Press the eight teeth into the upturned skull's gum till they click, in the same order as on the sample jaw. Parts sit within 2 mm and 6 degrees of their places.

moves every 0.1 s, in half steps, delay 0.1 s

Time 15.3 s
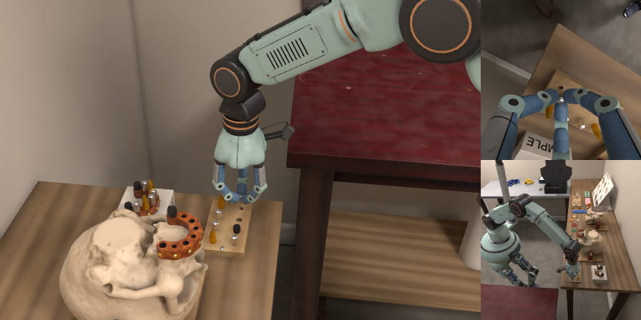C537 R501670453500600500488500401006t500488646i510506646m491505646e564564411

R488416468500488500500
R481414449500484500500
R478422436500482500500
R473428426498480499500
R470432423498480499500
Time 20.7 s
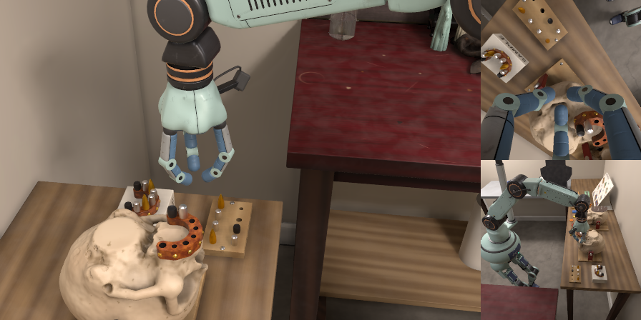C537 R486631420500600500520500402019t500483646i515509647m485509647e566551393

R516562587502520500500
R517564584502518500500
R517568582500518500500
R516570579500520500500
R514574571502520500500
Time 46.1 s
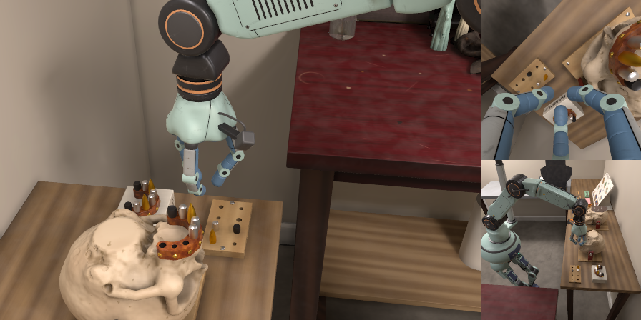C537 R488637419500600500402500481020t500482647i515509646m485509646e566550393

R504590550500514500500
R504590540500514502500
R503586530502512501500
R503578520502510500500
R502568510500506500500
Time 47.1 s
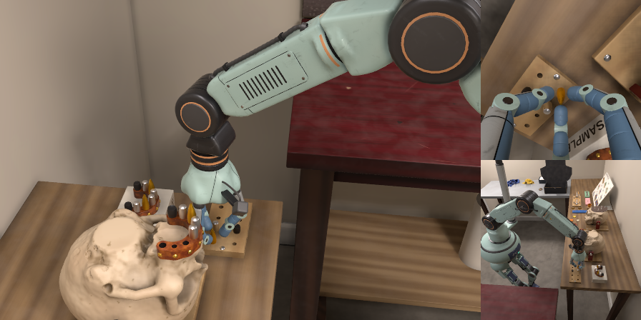C537 R489673431500600500400500495020t500482647i515509646m485509646e557566401

hold
hold
hold
Rt500505500i496498500m504498500
hold
Rt500505500i496498500m504498500
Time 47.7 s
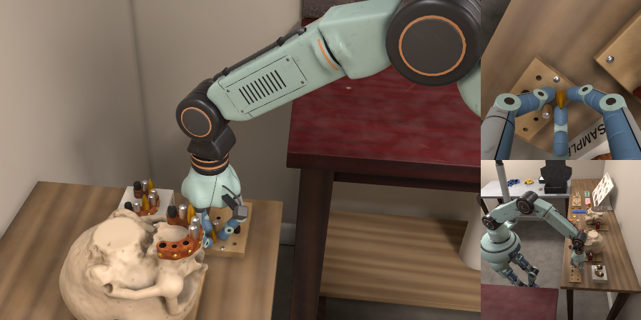C537 R489674431500600500400500495014t500485647i513508646m487508647e557567401

Rt500505500i496498500m504497500
Rt500505500i496498500m504497500
Rt500501500i496498500m500499500
Rt500504497i496497497m505497497
Rt500508495i491494494m510494493
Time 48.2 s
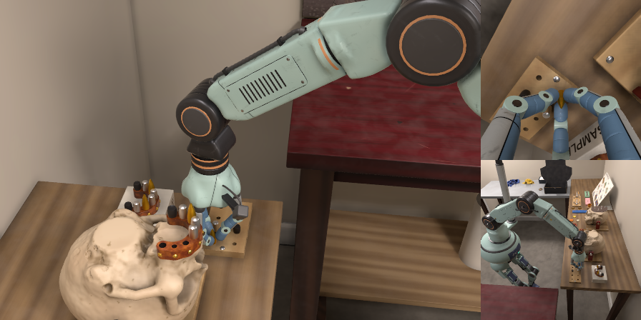C537 R489674431500600500400500495008t500489647i510506647m489506647e557567401

Rm511494494
Ri492495495m510495495
R500494500m509495495
R500484500
R500466500
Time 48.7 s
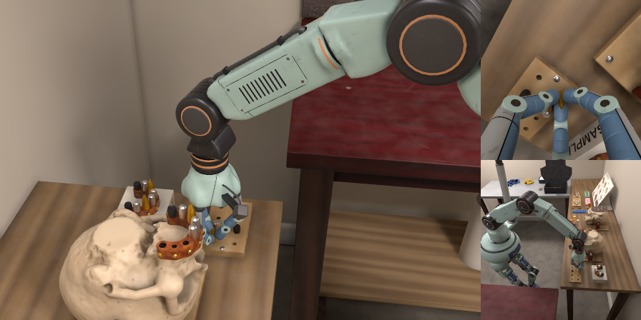C537 R489673431500600500400500495006t500489646i510506646m490506646e557566401

R500448500
R500430494500502500500
R498414484500504500500
R496404474500506500500
R495402464500506500500
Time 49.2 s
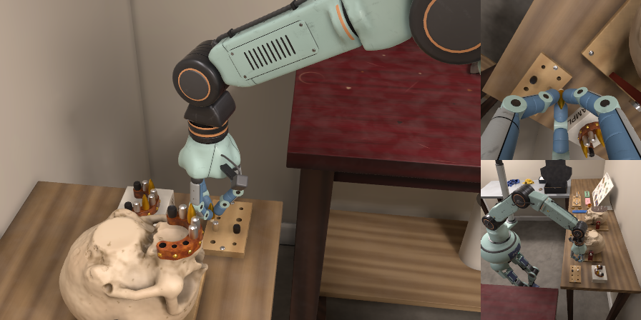C537 R489653428499600500400499497006t500489646i510506646m490506646e563556397

R493404456500506498500t500508496i490494494m511494494
R492404451500506498500t500509495i489494493m512493493
R493408446500506500500t500510495i488493493m513493492
R493410440500506500500
R492418434500508498500
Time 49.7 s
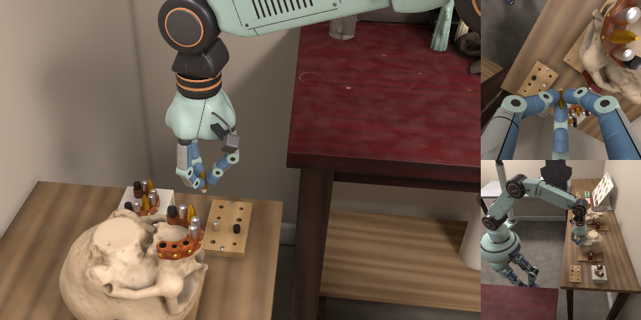C537 R488627414500600500400500503006t500490646i509506646m490506646e569546389

R489426424500508498500
R487448417498506500500
R487470408498506500500
R488494412500506500500
R490518426500506500500
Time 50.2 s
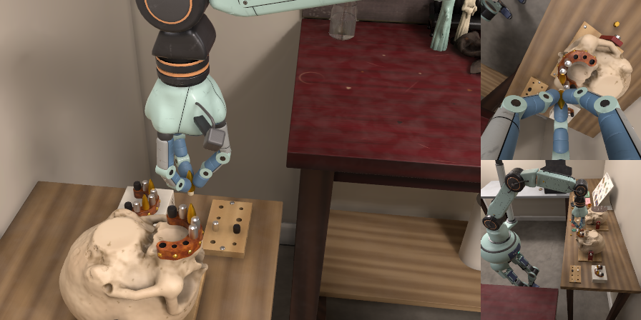C537 R485615391500600500400500510006t500490646i509506646m490506646e570542379

R494532450
R496538474498502500500
R499536490
R500526498500502500500
R500516500
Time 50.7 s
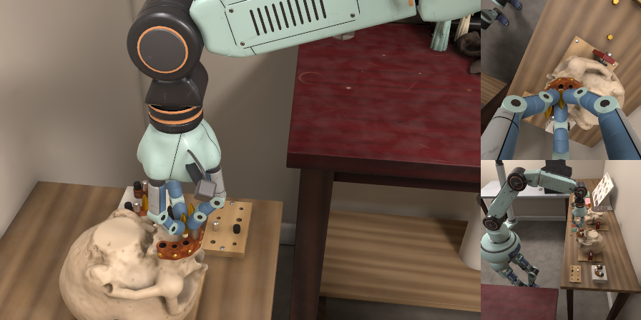C537 R484624384500600500401500512006t500490646i509506646m490506646e569543377

hold
hold
hold
R500502502
R500506502
R500514500
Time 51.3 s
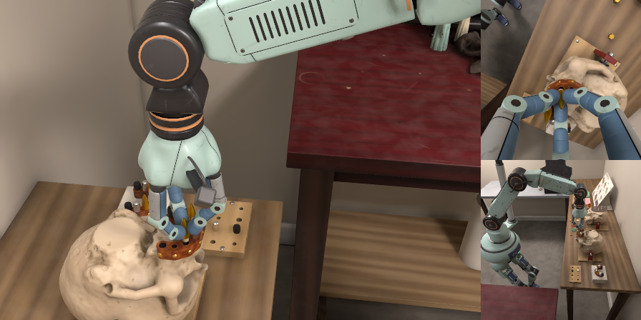C537 R484625384500600500401500513006t500490646i509506646m490506646e568544377

R500520500
R500514500
hold
hold
R500512500t500513494i485491490m516491490
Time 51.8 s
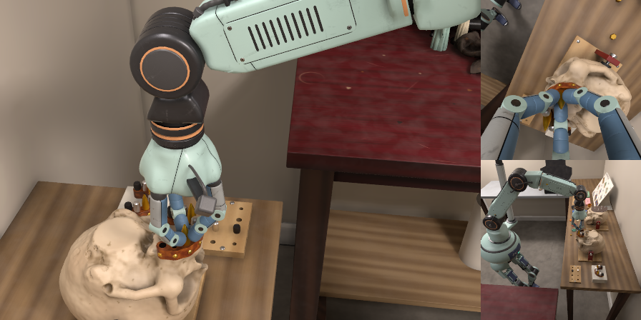C537 R484628384500600500401500513006t500490646i509506646m490506646e568544377

R500524500t500520487i475485480m525485480
R500530500t500525483i471483474m530483474
R500536500t500525483i470483475
R500536500m530482475
R498534500m530482475
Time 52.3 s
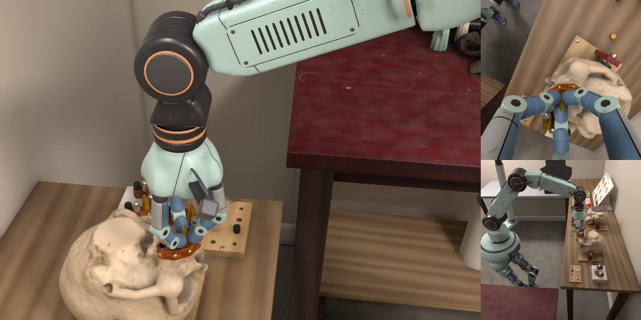C537 R484629384498600500401498513004t500491645i509506645m491506645e568544377

R498522500
R498508500
R498500500
R500494500
R500494500
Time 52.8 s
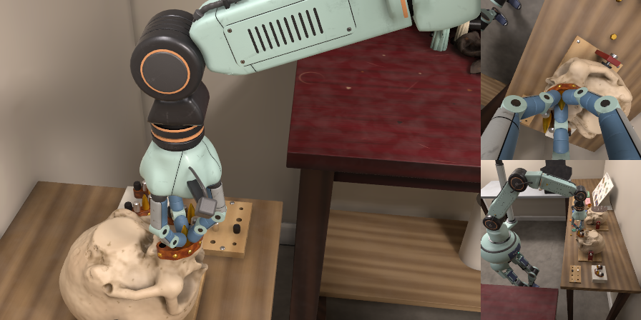C537 R484628384500600500401500513004t500491645i509506645m491506645e568544377

R500494500t500522486i473484478m528484478
Rt500520488i476486481m525485481
Rt500522486i473484478m528484478
Rt500518489i478487483m523487483
R500496500t500507497i492495496m508495496
Rt500499500i501501500m499501500
R500488500t500497500i502502500m497502500
R500478502t500496499i503502499m496502499
R502466510500502500500m497502500
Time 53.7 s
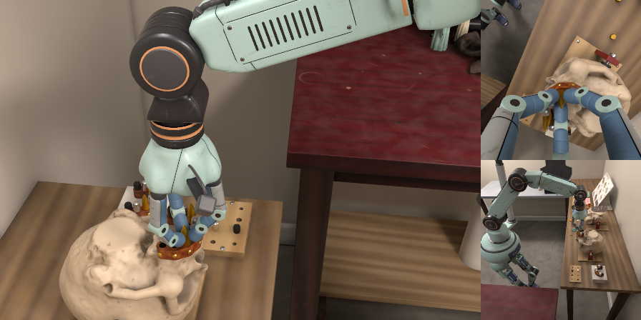C537 R484626384499600500401499513009t500488646i511507646m489507646e568544377

R504460524500504498500t500496500i503501500m497501500
R507468552500510498500t500497501i503501501m498501501
R509484576500516500500
R511508594500520500500t500498501i502501501m499501501
R513528600500522500500
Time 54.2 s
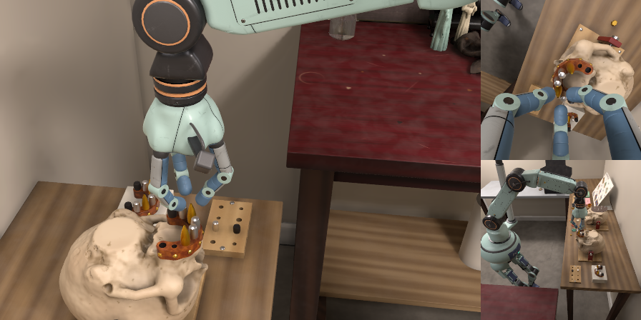C537 R485619395500600500402500520018t500483646i514508646m485509646e569543381

R512550596500520500500
R512566590500520500500m499500500
R512576580502520500500
R511584576502520500500
R509586570502520500500
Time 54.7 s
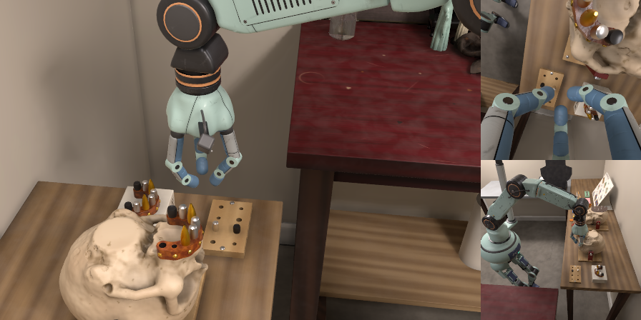C537 R488633420500600499408500539020t500482647i515509646m484509647e567549392

R508588566500522502500
R508590558500522502500
R508590549502520500500
R504582532502516500500
R502574516500512502500
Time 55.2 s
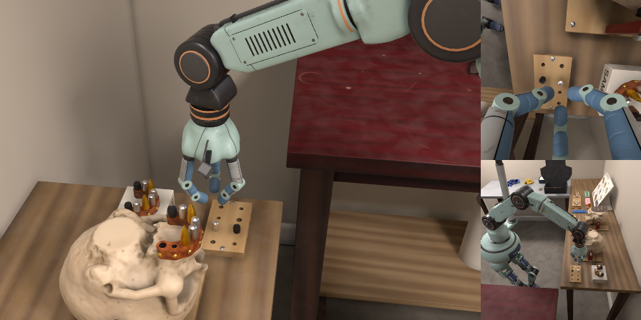C537 R490657437500600500417500556020t500482647i515509646m484509647e561561402

R501564506
R500550502
R500534500
R500520500
R500512500
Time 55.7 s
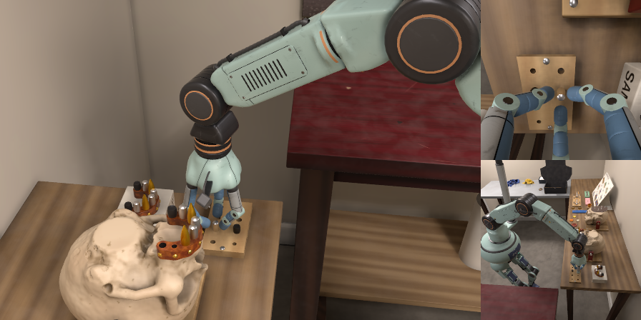C537 R490674439500600500420500560020t500482647i515509646m484509647e558569405

hold
hold
hold
Rt500505500i496498500m505498500
hold
Rt500505500i496498500m505497500
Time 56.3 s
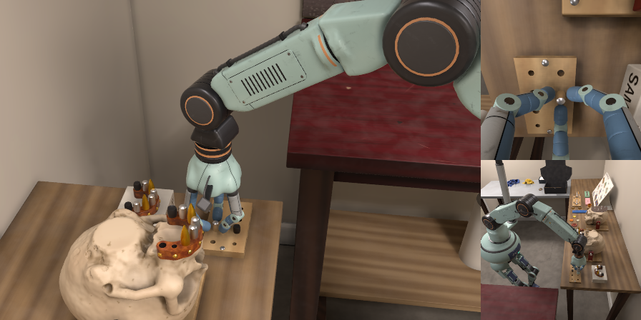C537 R490675439500600500420500560014t500486647i513508646m487508647e557569405

Rt500505500i496498500m505497500
Rt500505500i496498500m505497500
Rt500502499i499499499m502498499
Rt500505497i494496496m507495495
Rt500509495i489493493m512493492
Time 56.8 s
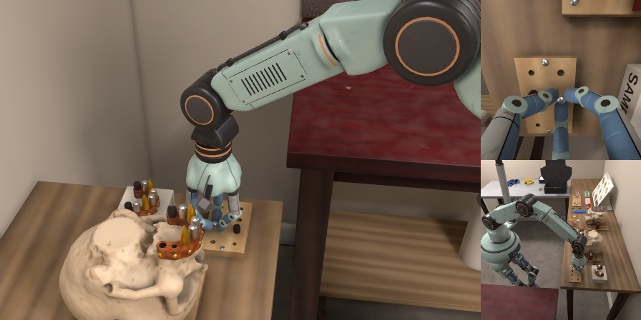C537 R490674439500600500420500560008t500488647i511506646m490506647e557569405

Rt500511494i486492492m514492491
Ri487493492
R500492500
R500482500
R500464500
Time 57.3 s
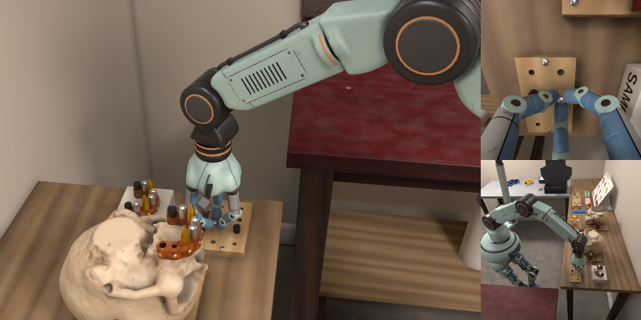C537 R490673439500600500420500560006t500489646i510506646m491506647e558569405

R500444500
R498422490t500509495i490494494m511493493
R496408476t500507496i492495495m509494494
R492400461
R489404447500500498500m509495495
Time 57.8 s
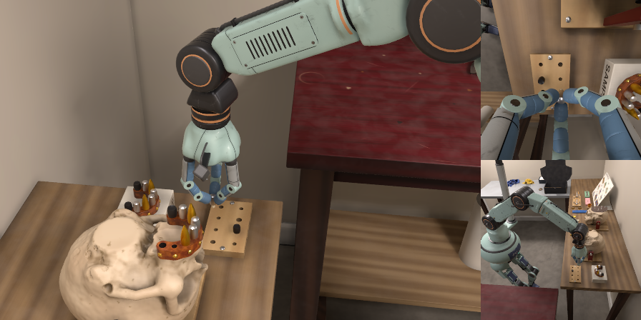C537 R490654436499600500420499560007t500489646i510506646m490506646e562560402

R487406439t500508496i491495495m510494494
R485408434t500509495i489495494m511494493
R487410431t500510495i488494493m512493492
R486414427i487493493m513492492
R484422421t500510495
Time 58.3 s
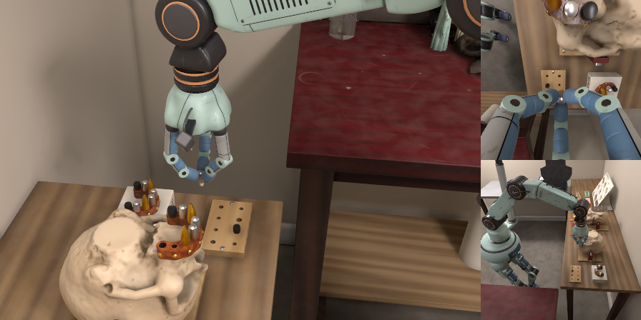C537 R486627416500600500420500560007t500489646i510506646m491506646e567548390

R482432414
R483448407
R481472400
R482494404
R483514418
